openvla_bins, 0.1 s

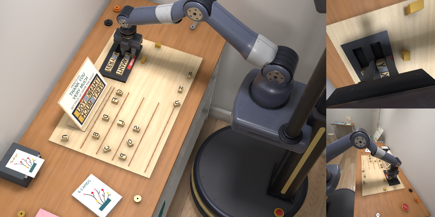R -149 -237 2039, -5 54 84, 95 29 -13, 33. Base. Camera 1617, 4 -55 -84

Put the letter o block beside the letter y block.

128 127 127 128 128 128 91 128 128 128
